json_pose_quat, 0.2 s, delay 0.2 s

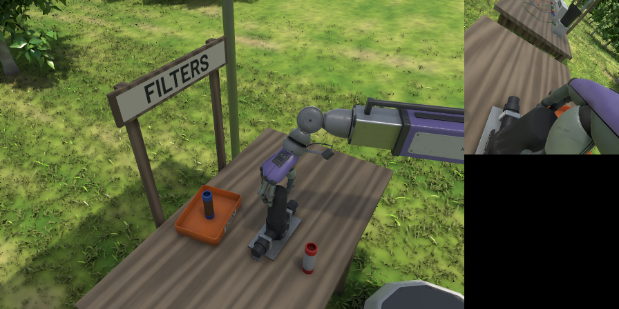R 646 221 1022, 0 -1 -100, 50 87 -1, 58, tips 15 11 122, 24 84 123, 6 84 123, -9 31 78, -18 32 70. Base. Camera 444 841 1688, 38 -69 -62, -89 -44 -5
{"arm": {"position": [0.646, 0.221, 1.022], "rotation": [0.003, 0.258, 0.966, -0.005], "gripper": 0.058, "thumb": [0.015, 0.011, 0.122], "index": [0.024, 0.084, 0.123], "middle": [0.006, 0.084, 0.123], "ring": [-0.009, 0.031, 0.078], "little": [-0.018, 0.032, 0.070]}, "base": [0.000, 0.000, 0.000]}

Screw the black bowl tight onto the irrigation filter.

{"arm": {"position": [0.647, 0.221, 1.023], "rotation": [0.000, -0.034, 0.999, -0.001], "gripper": 0.045, "thumb": [0.015, 0.020, 0.122], "index": [0.024, 0.076, 0.123], "middle": [0.006, 0.076, 0.123], "ring": [-0.009, 0.031, 0.077]}}
